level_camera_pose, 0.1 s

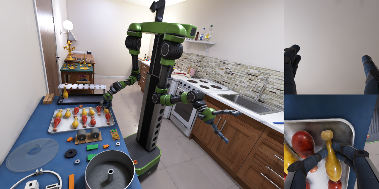R -249 624 1034, -11 98 -17, 89 17 42, 9, tips 0 -15 144, 12 8 146, -12 15 146. L 465 311 490, 47 -8 -88, 4 100 -7, 126, tips 0 75 145, 12 -74 147, -12 -74 147. Base. Camera 652, 6 39 92, 99 -15 0
R438656508489598483589517542009t500500500i500500500m500500500 L616578373547492412504600493126t500500500i500500500m500500500 B500500500

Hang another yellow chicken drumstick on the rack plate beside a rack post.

R437651508489598483589517542000t500519491i500484493m500485494
